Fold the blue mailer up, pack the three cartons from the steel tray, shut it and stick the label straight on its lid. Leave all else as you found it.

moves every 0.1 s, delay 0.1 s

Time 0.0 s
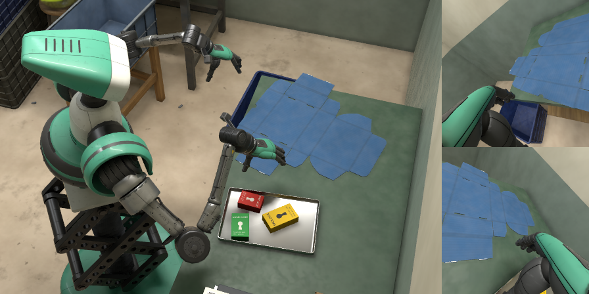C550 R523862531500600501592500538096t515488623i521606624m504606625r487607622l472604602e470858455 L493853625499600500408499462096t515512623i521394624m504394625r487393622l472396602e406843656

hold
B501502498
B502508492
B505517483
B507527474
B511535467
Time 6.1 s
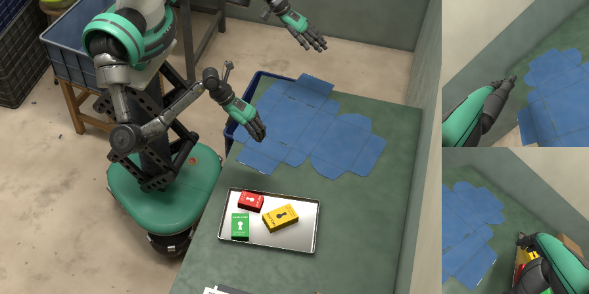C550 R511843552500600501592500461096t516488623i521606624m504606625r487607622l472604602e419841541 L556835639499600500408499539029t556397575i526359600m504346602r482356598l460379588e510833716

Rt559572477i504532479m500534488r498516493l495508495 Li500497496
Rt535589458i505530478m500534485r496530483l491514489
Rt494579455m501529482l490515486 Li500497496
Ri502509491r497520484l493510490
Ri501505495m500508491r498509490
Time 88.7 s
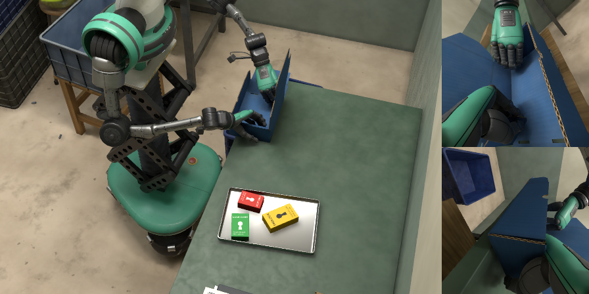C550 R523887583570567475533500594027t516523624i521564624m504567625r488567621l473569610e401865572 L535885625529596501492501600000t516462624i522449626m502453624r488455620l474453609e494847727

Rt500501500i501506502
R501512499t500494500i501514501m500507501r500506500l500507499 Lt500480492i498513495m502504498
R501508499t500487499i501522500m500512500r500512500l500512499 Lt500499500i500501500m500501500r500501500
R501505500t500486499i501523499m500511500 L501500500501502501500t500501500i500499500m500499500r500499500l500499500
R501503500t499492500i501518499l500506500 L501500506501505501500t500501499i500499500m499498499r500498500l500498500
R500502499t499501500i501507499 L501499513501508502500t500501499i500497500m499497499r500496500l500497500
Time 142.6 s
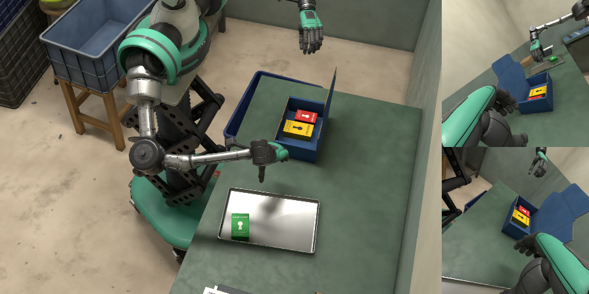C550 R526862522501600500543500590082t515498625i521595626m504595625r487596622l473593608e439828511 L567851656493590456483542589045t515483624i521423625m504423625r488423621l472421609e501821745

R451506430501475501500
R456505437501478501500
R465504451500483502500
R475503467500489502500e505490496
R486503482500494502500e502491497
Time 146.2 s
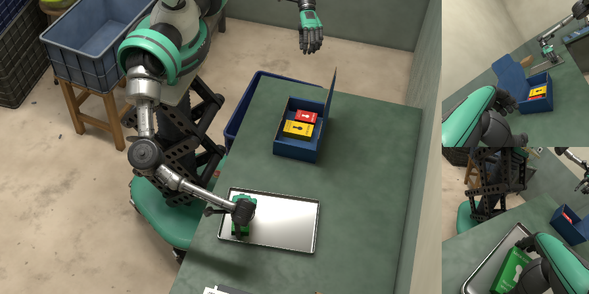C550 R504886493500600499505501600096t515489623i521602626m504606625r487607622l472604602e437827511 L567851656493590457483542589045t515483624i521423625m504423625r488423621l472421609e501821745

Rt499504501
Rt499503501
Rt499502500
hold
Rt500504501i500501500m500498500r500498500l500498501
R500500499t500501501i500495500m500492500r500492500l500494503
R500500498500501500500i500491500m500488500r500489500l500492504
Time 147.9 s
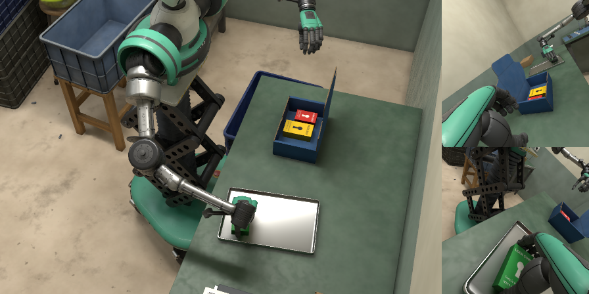C550 R504886492500600500508500600082t515498625i521595626m504595625r487594622l473593608e438827511 L567851655493590457483542589045t515483624i521423625m504423625r488423621l472421609e501821745

R500465501
R499454502
R498452504e491482494
R500458507500501500500
R506472514500507500500
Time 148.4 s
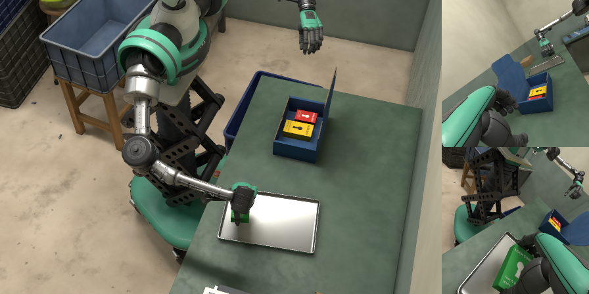C550 R504867494500600500508500600082t515498625i521595626m504595625r487594622l473593608e435821508 L567851655493590457483542589045t515483624i521423625m504423625r488423621l472421609e501821745

R514485522500514500500
R523493532500523500500
R530495540500530499500
R536495547500537499500
R540496552499541499500e487494500
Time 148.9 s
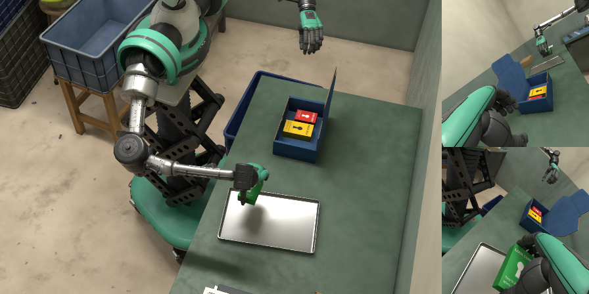C550 R514861508499600500541501591082t515498625i521595626m504595625r487594622l473593608e429819508 L568851655493590457483542589045t515483624i521423625m504423625r488423621l472421609e501821745

R543496556499543499500
R544497557499543498500
R543497557500541497500
R542497556500538497500
R542501559500536498500
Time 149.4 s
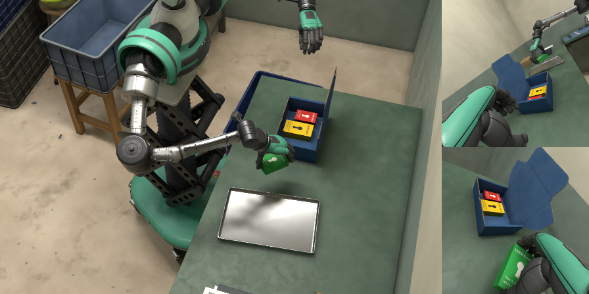C550 R534860536498600500591502542082t515498625i521595626m504595625r487594622l473593608e430821509 L567851656493590457483542589045t515483624i521423625m504423625r488423621l472421609e501820745

R544505564500537498500
R545508567499537498500
R543509566499536498500
R534508552499529498500
R522506535499520498500
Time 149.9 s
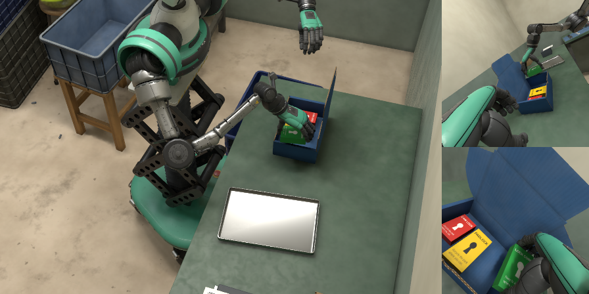C550 R554865568499600501598501482082t515498625i521595626m504595625r487594622l473593608e459839523 L568851656493590457483542589045t515483624i521423625m504423625r488423621l472421609e501820745

R510503517499510499500
R503500506
hold
hold
Rt498509501r501496500
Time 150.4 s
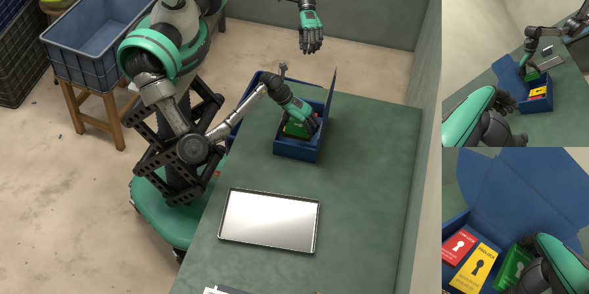C550 R558866574500600500595500470082t515498625i521595626m504595625r487594622l473593608e469843532 L567851655493590457483542589045t515483624i521423625m504423625r488423621l472421609e501820745

R500502500
R500507500
R500514499
R501520499
R501525499
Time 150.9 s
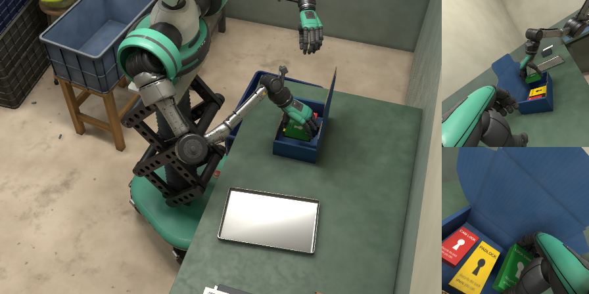C550 R558870574500600500595500470082t514498625i521594626m504595625r488594622l473593608e468844532 L567851656493590457483542589045t515483624i521423625m504423625r488423621l472421609e501820745

R501525499
R500523500500501500500t500509501i499494501
R500520500
R500517501
R500514500
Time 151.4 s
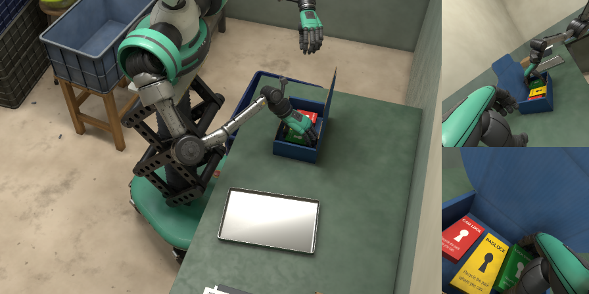C550 R558883573500600500595500469082t514498625i521594626m504595625r488593622l473593608e465847534 L567851656493590457483542589045t515483624i521423625m504423625r488423621l472421609e501820745

R500510500
hold
hold
R500499500
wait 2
Rt501510501r500496501
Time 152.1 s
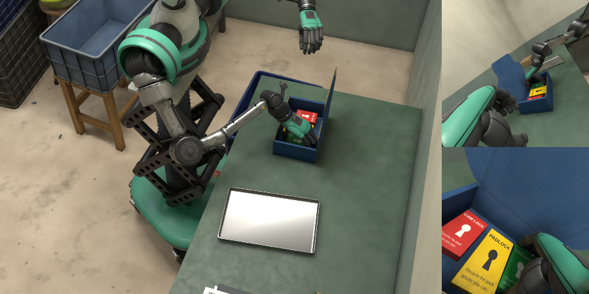C550 R559887573500600500595500469082t514498625i521594626m504595625r488593622l473593608e464848535 L567851656493590457483542589045t515483624i521423625m504423625r488423621l472421609e501820745

Rt501508501i500495500m500499500r500497500
Rt500503500i500498500r500499500
Rt499500500i500501500m500501500r500501500
Rt499499500i500502500m500502500r500502500l500501500
Rt499498500i500502500m500503500r500502500
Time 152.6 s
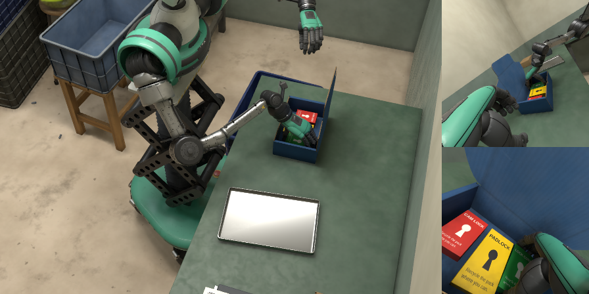C550 R559887573500600500595500469084t515497625i521596626m504595625r488594622l473593608e464849535 L567851656493590457483542589045t515483624i521423625m504423625r488423621l472421609e501820745

Rt500498500i500502500m500503500r500503500l500502499
Rt500497500i500503501m500503500r500503500l500503499
Rt500498500r500503500
Ri500502500m500504500r500506500l499506497
Ri500502500l499508496
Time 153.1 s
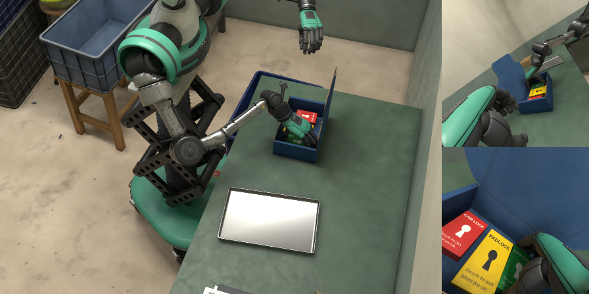C550 R559886573500600500595500469092t514493624i521599626m504599625r487598622l473596607e464848535 L567851656493590457483542589045t515483624i521423625m504423625r488423621l472421609e501820745

Rt500499500
R500496500
R500491500l500502499
R500480500e505493495
R499470500t501500500i500502499
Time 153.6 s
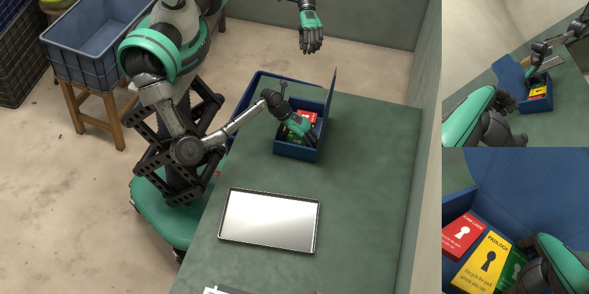C550 R559884574500600500595500469094t514492624i521600626m504602625r487603622l472602604e464848534 L567851656493590457483542589045t515483624i521423625m504423625r488423621l472421609e501820745

R500463499
R499464499500499500500
R499470498500496500500
R497477495500492499500t500499500
R492483489501481498500
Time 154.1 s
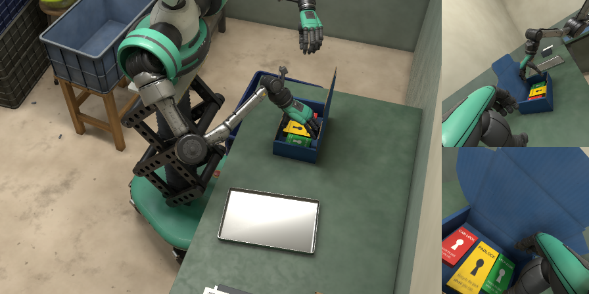C550 R558868573500600500596500472093t515492624i521598627m504602625r487603622l472602604e468844532 L567851656493590457483542589045t515483624i521423625m504423625r488423621l472421609e501820745

R487485482501470497500
R483487477501459496500
R481488474501454495500
R482489474502453494500
R484491475503457494500
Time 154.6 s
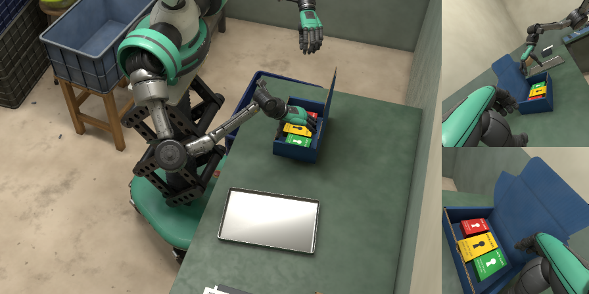C550 R551861563506600503595493532094t515491624i521598627m504602625r487603622l472602604e454836519 L567851655493590457483542589045t515483624i521423625m504423625r488423621l472421609e501821745

R488493481502466495500
R491495486502476497500
R495498493501487499500
hold
R500500500
